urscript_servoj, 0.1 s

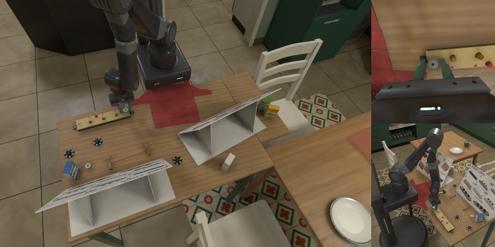R joints 43 50 120 0 10 -42, 247 -262 837, 0 0 -100, 0 -100 0, 36. Torso joints 528. Base. Camera 967 -253 1770, -49 23 -84, 36 93 4
servoj([0.7459, 0.8696, 2.0868, -0.0020, 0.1824, -0.7403])
rq_move(171)
set_torso([0.528])
set_base([0.000, 0.000, 0.0000])

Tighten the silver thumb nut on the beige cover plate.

servoj([0.7451, 0.8680, 2.0858, 0.0033, 0.1863, -1.2334])
